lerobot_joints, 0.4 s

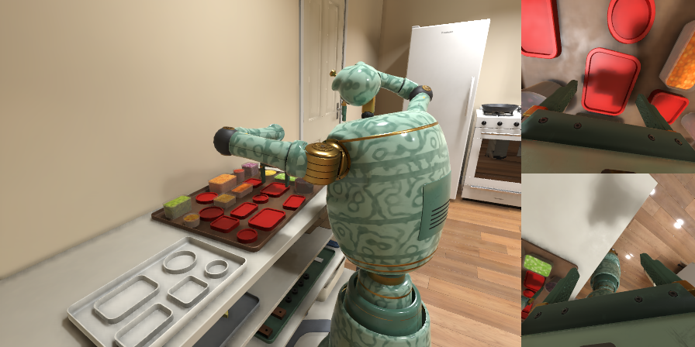R joints 164 66 -119 106 -116 142 -172, 412 -369 273, 1 0 -100, -42 -91 0, 110. L joints 113 29 -100 107 127 -99 39, 477 95 46, 0 0 -100, 93 36 0, 105. Torso joints 226. Base. Camera -406 829 484, 76 -57 -33, -61 -79 -5
{"right_j1.pos": 163.9, "right_j2.pos": 65.8, "right_j3.pos": -119.0, "right_j4.pos": 105.6, "right_j5.pos": -115.9, "right_j6.pos": 141.8, "right_j7.pos": -171.7, "right_grip.pos": 100, "left_j1.pos": 113.1, "left_j2.pos": 29.0, "left_j3.pos": -100.0, "left_j4.pos": 107.4, "left_j5.pos": 127.3, "left_j6.pos": -99.2, "left_j7.pos": 38.5, "left_grip.pos": 95, "t1.pos": 226.0, "forward.pos": 0.0, "left.pos": 0.0, "turn_left.pos": 0.0}

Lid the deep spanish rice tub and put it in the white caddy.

{"right_j1.pos": 163.9, "right_j2.pos": 65.8, "right_j3.pos": -119.0, "right_j4.pos": 105.6, "right_j5.pos": -115.9, "right_j6.pos": 141.8, "right_j7.pos": -171.7, "right_grip.pos": 100, "left_j1.pos": 109.9, "left_j2.pos": 28.9, "left_j3.pos": -100.9, "left_j4.pos": 107.4, "left_j5.pos": 123.0, "left_j6.pos": -97.3, "left_j7.pos": 38.1, "left_grip.pos": 95, "t1.pos": 226.0, "forward.pos": 0.1, "left.pos": -0.1, "turn_left.pos": 0.0}
